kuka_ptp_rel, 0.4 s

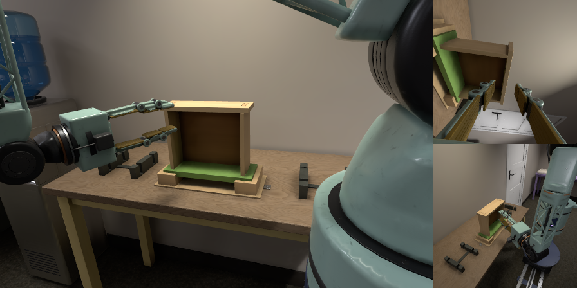R joints 2 59 117 -63 93 87, 518 -320 257, -50 -87 2, 1 2 100, 55. Torso joints 157. Camera 168 299 431, 30 -89 -34, -95 -30 -5

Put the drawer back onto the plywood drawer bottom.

PTP_REL {A1 -0.45, A2 0.05, A3 -0.37, A4 0.43, A5 0.20, A6 -0.26}
